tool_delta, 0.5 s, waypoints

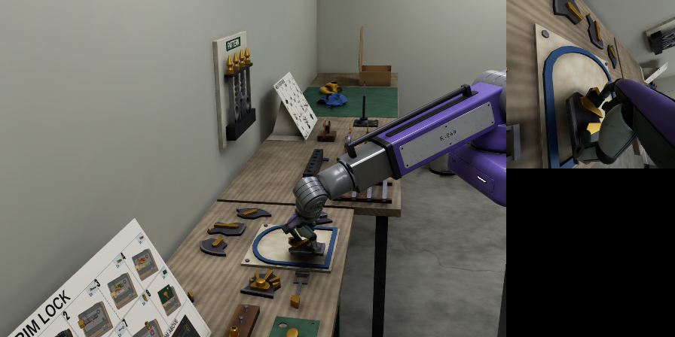R 121 675 1341, 34 93 13, -46 4 89, 19, tips 17 21 107, 18 78 106, 7 33 70, -8 28 64, -17 31 56. Base. Camera 716, -1 32 95, 100 4 0

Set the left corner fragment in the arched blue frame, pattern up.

R503499505498498505485t500518491i502482494m500500500r500500499l500500501
